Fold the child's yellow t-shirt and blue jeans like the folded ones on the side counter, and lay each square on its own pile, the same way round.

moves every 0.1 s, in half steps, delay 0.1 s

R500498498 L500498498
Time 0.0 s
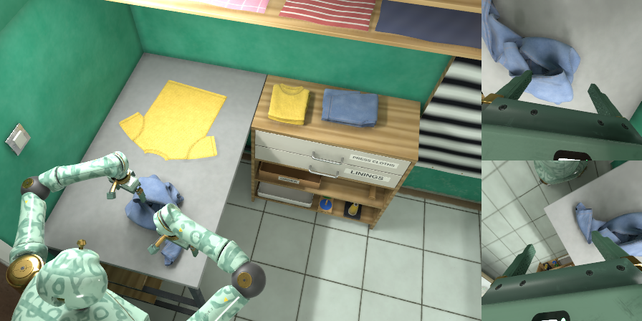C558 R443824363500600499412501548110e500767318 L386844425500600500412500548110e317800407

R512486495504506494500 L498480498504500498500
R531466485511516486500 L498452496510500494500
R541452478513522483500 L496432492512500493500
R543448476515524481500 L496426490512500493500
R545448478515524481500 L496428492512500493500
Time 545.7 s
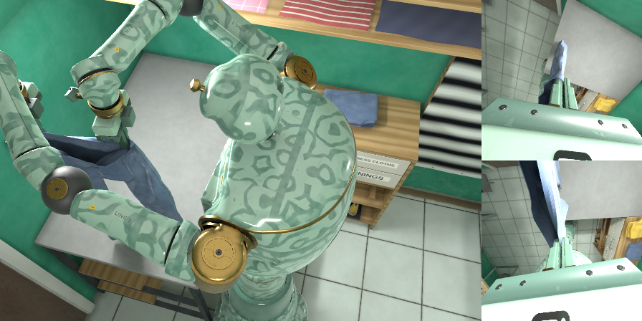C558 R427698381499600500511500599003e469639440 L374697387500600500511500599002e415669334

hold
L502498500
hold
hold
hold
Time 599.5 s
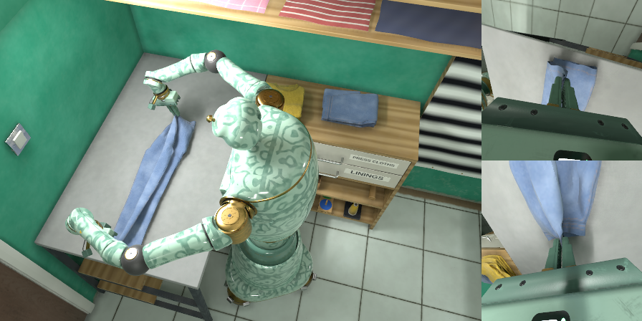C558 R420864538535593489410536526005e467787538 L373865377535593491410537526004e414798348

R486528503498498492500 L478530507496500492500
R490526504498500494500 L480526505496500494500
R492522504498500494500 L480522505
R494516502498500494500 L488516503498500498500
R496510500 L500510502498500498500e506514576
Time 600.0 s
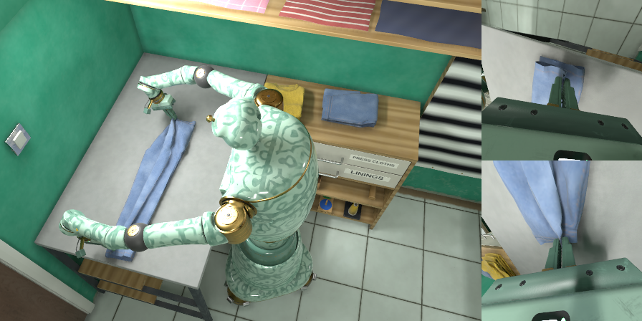C558 R416871539541590488413543524005e458797526 L368872379541590489413543525004e413804371

L502502500498500498500e506506540
Le502502510
R502498500
hold
L502498498
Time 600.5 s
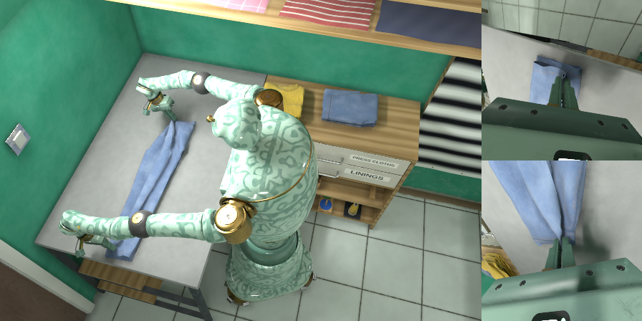C558 R416871539542590488414544524005e458797525 L368873379542590488414544524004e414805376

hold
hold
R502498500
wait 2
R502500500500500500510 L500500500500500502510
R502502500502500506505 L496504500502500506506
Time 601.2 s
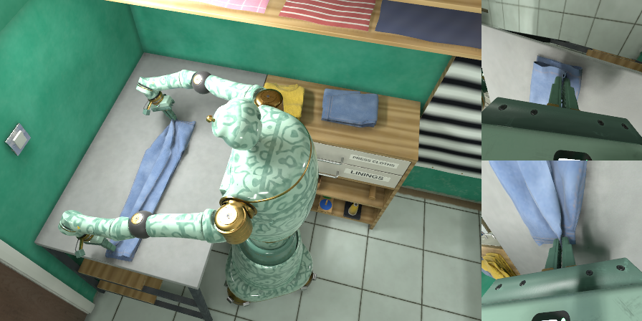C558 R416871539542590488414544524008e458797526 L368873379542590488413544524014e414805374

R498504500503500512513 L498506500504500510506
R496504500505500514500 L500504500503500512500
R496504500505500514500 L498504502503500514511
R490504502503500516500 L492504504505500516500
R484504503505500520512 L486502505507500520500
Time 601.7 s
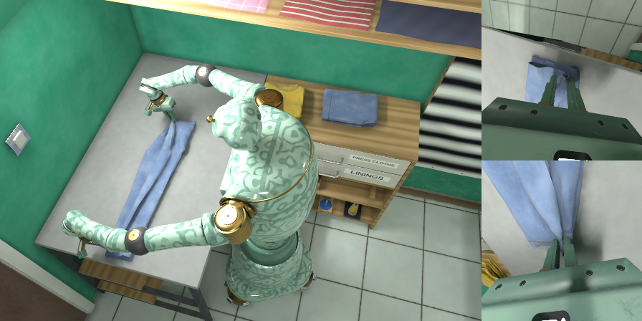C558 R415873539532594491409534526010e464793534 L366875379532594490409534526021e414804357

R482502505505500520500 L484500505507500520500
R482502505505500520500 L484500505507500520500
R482502505507502522500 L482502505507500520500
R480502505507502522500 L482502505507500522500
R478496507507500524500 L480494505507500524500
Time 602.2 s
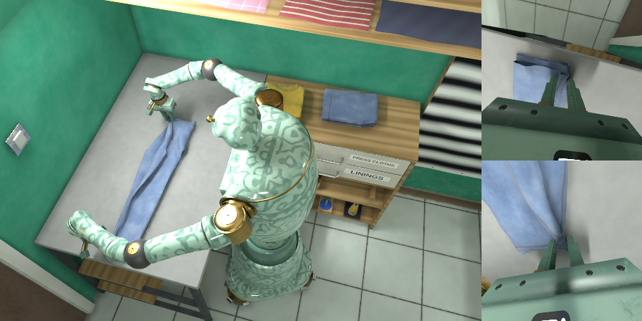C558 R410874540513599496405514528022e470792540 L362875381514599496405514527021e415804347

R476486509507500524500 L476484507507500524500
R486468505505500520500 L486468503507500518500
R498454500503500512500 L500452498505500512500
R506448498502500508500 L508444496504500510500
R506450494502500508500 L510446500502500508500
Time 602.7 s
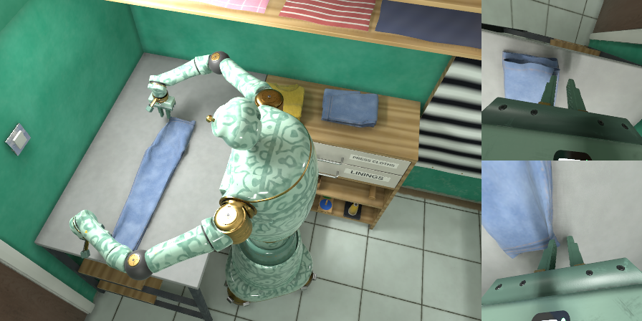C558 R406867541496600501404496528022e477787546 L358868381496600501404496528021e418800337

R507460480e514470509 L521454523
R508468464500500500497 L532460544500500498497
R508474456498500496500 L538462552
R508474454 L538464554498500496500
R508472454 L538464554
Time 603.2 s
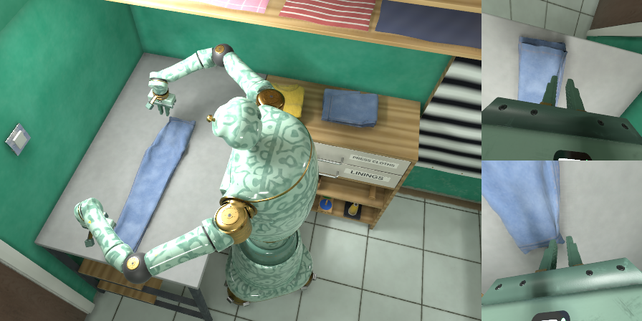C558 R408857534495600501404494528019e478781547 L365856390494600502404494527018e417794337

R508474454500500498496 L538462554500500496497
R508474454500500496500 L540464554500500496500
R508474454498498496500 L538464554
R508472456 L538464554498500498500
R508474456498500498497 L538464554498500496497
